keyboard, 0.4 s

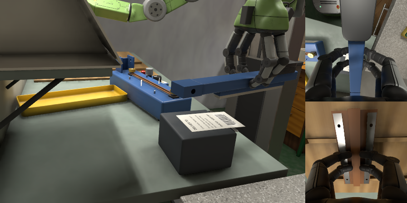R -298 263 1151, 0 100 0, 95 0 31, 15, tips 18 -16 131, 18 15 131, -18 15 131, -18 -16 131. L 202 131 519, 0 100 0, 52 0 -86, 29, tips 19 22 146, 18 -23 145, -18 -23 146, -18 22 146. Base. Camera 292, 2 35 94, 100 -5 0

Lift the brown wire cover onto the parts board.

R> f1 z6 thumb 0 -14 6 index 0 21 11 middle 0 19 9 ring 0 -21 11 L> x15 thumb -1 0 0 index 1 0 0 middle 1 0 0 ring 1 0 0
